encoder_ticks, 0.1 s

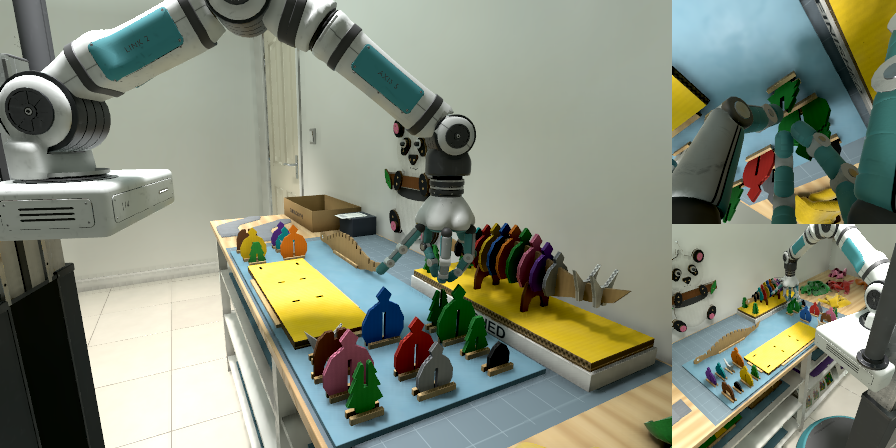R joints 4 54 74 0 52 68, 712 -49 124, 0 0 -100, 30 -95 0, 13, tips 0 -15 146, 112 -36 130, 9 12 146, -9 12 146, -112 -36 130. Torso joints 750. Base. Camera 435 -670 371, 12 97 -22, 99 -13 -1
2097,2661,2888,2046,2643,2826,13,0,-15,146,112,-36,130,9,12,146,-9,12,146,-112,-36,130,750,0,0,2048

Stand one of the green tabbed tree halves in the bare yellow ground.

2098,2668,2882,2051,2644,2827,14,0,-15,146,114,-36,128,8,12,147,-8,12,147,-114,-36,128,750,0,0,2048
